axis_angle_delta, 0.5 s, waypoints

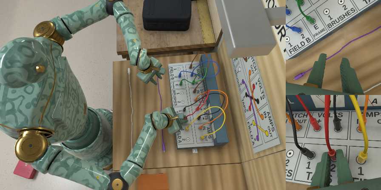R 645 -95 74, 69 20 -70, 28 -96 0, 12. L 532 88 156, 34 -5 -94, -69 -69 -21, 26. Base. Camera 513 -391 1109, -5 39 -92, 100 -6 -8

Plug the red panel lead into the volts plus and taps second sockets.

right position: 0.0 -0.1 -0.1; rotation: -0.15 0.99 0.01 1.3; gripper: 2.6
left position: 0.1 0.0 0.0
base: 0.0 0.0 0.0
